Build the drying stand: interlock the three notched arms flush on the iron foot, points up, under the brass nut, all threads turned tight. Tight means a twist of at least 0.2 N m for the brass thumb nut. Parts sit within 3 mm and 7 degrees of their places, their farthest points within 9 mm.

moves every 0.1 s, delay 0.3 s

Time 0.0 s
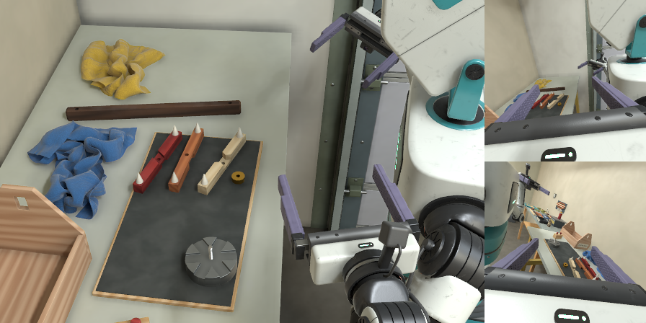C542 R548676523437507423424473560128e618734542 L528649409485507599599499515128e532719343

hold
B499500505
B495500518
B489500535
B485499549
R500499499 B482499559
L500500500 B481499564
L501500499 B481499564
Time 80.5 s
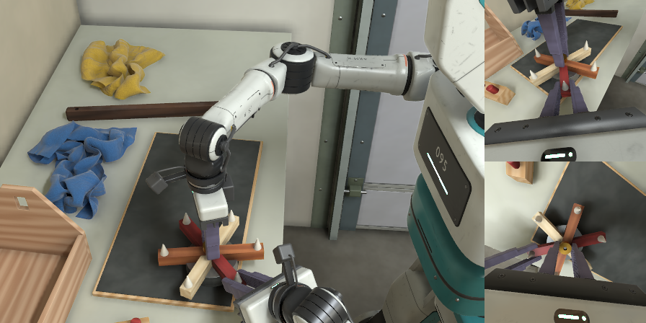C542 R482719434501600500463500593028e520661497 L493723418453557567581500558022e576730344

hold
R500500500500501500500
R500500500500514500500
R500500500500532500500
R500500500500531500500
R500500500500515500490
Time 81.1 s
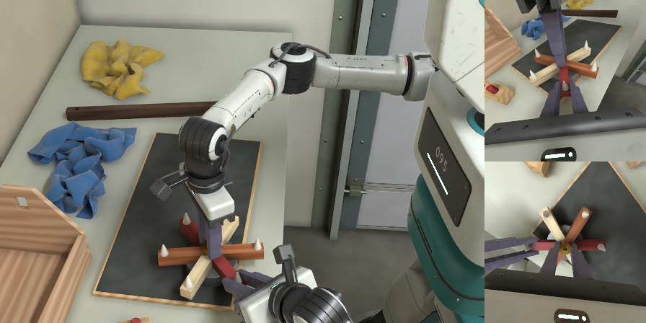C542 R482719434501600500462500592028e520661497 L493723418453558567581500558022e576730344

R500500500500504500490
R500500500500501500490
R500500500500501500500
hold
hold
hold
hold
R500500500500501500511
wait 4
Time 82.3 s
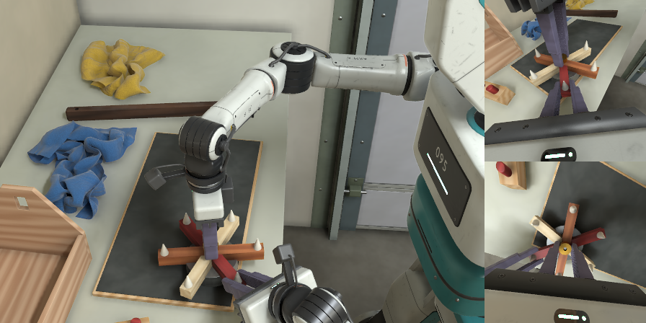C542 R482719434501600500488500599029e520661497 L493723418453558567581500558022e576730344

hold
hold
hold
R501489500 L500500500500500500529
R501476500500500500504
R504465502
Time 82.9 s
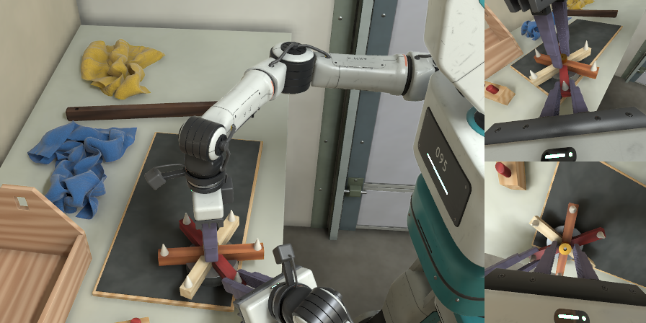C542 R482719434501600500489500599040e520661497 L493723418453558567581500558022e576730344

R510459506500500500523
R520461512e505476517
R528469516500500500522e506476524 L501499499
R525479515e507478522 L504493495
R518487510e507481515 L508485490
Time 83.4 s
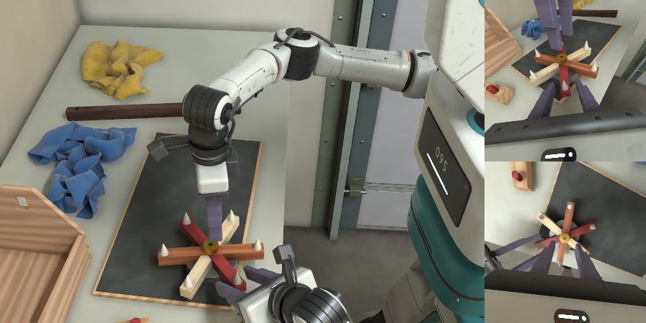C542 R487701436500600500489500599063e522651501 L493723418453558567581500558051e576730344

R509494505 L512477483
R503498502 L514473480
L511477483
L508484489
L505492494
